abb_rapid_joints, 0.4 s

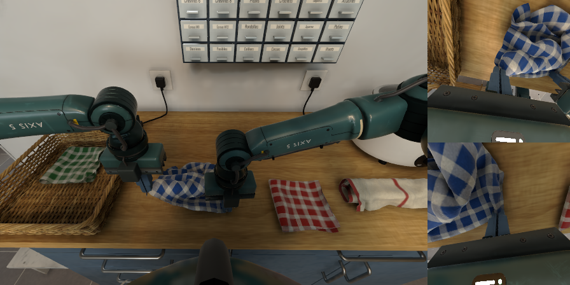R joints 95 21 -109 114 -93 72 -91, 354 -34 914, 1 0 -100, 6 -100 0, 2. L joints 96 48 -96 124 -88 87 -103, 363 159 992, 0 0 -100, 1 -100 0, 2. Torso joints 423. Base. Head 0 42. Camera 113 0 1357, 74 0 -67, 0 -100 0
T_ROB_R: MoveAbsJ [94.8,20.6,-109.5,113.6,-93.4,71.8,-90.8], vmax, fine, tool0;
T_ROB_R: g_MoveTo 1.9;
T_ROB_L: MoveAbsJ [95.7,47.6,-95.9,124.1,-87.8,86.7,-103.5], vmax, fine, tool0;
T_ROB_L: g_MoveTo 1.5;
Set_torso [422.6];
Set_base [0.0,0.0,0.0];
Set_head [0.1,42.0];

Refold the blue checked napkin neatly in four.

T_ROB_R: MoveAbsJ [97.9,22.9,-106.9,115.5,-89.7,74.3,-90.9], vmax, fine, tool0;
T_ROB_R: g_MoveTo 0.0;
T_ROB_L: MoveAbsJ [95.6,46.2,-95.8,123.8,-87.7,86.7,-102.5], vmax, fine, tool0;
T_ROB_L: g_MoveTo 0.0;
Set_base [0.0,0.1,0.0];
